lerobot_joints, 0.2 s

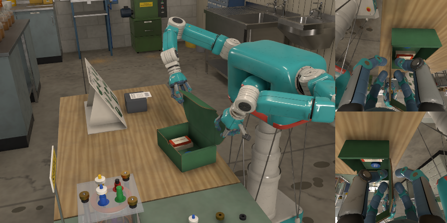R joints 104 69 -97 116 -52 44 95, 415 -119 169, -2 58 -82, -71 57 42, 23, tips 0 -18 123, 19 0 123, 0 19 123, -18 0 123. L joints 72 80 -60 114 -59 65 91, 421 215 170, -1 -58 -82, 70 58 -41, 23, tips 0 18 123, 19 0 123, 0 -19 123, -17 0 123. Torso joints 375. Base. Camera 1068 1129 777, -38 -82 -43, -90 43 -3
{"right_j1.pos": 104.4, "right_j2.pos": 69.2, "right_j3.pos": -97.0, "right_j4.pos": 116.1, "right_j5.pos": -51.8, "right_j6.pos": 43.8, "right_j7.pos": 95.1, "right_grip.pos": 19, "right_thumb_x.pos": 0.0, "right_thumb_y.pos": -18.0, "right_thumb_z.pos": 123.3, "right_index_x.pos": 19.3, "right_index_y.pos": 0.0, "right_index_z.pos": 123.3, "right_middle_x.pos": 0.0, "right_middle_y.pos": 18.9, "right_middle_z.pos": 123.0, "right_ring_x.pos": -18.3, "right_ring_y.pos": 0.0, "right_ring_z.pos": 123.5, "left_j1.pos": 71.7, "left_j2.pos": 79.5, "left_j3.pos": -59.9, "left_j4.pos": 113.8, "left_j5.pos": -59.3, "left_j6.pos": 64.5, "left_j7.pos": 90.8, "left_grip.pos": 19, "left_thumb_x.pos": 0.0, "left_thumb_y.pos": 18.1, "left_thumb_z.pos": 123.1, "left_index_x.pos": 19.3, "left_index_y.pos": 0.0, "left_index_z.pos": 123.4, "left_middle_x.pos": 0.0, "left_middle_y.pos": -18.7, "left_middle_z.pos": 123.0, "left_ring_x.pos": -17.2, "left_ring_y.pos": 0.0, "left_ring_z.pos": 123.1, "t1.pos": 375.5, "forward.pos": 0.0, "left.pos": 0.0, "turn_left.pos": 0.0}

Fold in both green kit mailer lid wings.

{"right_j1.pos": 104.4, "right_j2.pos": 68.9, "right_j3.pos": -97.1, "right_j4.pos": 116.0, "right_j5.pos": -52.0, "right_j6.pos": 43.5, "right_j7.pos": 95.3, "right_grip.pos": 12, "right_thumb_x.pos": 0.0, "right_thumb_y.pos": -13.0, "right_thumb_z.pos": 123.3, "right_index_x.pos": 14.3, "right_index_y.pos": 0.0, "right_index_z.pos": 123.3, "right_middle_x.pos": 0.0, "right_middle_y.pos": 13.8, "right_middle_z.pos": 123.0, "right_ring_x.pos": -12.3, "right_ring_y.pos": 0.0, "right_ring_z.pos": 123.5, "left_j1.pos": 71.7, "left_j2.pos": 79.4, "left_j3.pos": -60.0, "left_j4.pos": 113.8, "left_j5.pos": -59.4, "left_j6.pos": 64.4, "left_j7.pos": 90.8, "left_grip.pos": 11, "left_thumb_x.pos": 0.0, "left_thumb_y.pos": 13.0, "left_thumb_z.pos": 123.2, "left_index_x.pos": 14.6, "left_index_y.pos": 0.0, "left_index_z.pos": 123.5, "left_middle_x.pos": 0.0, "left_middle_y.pos": -13.7, "left_middle_z.pos": 123.1, "left_ring_x.pos": -12.2, "left_ring_y.pos": 0.0, "left_ring_z.pos": 123.2, "t1.pos": 375.6, "forward.pos": 0.0, "left.pos": 0.0, "turn_left.pos": 0.0}
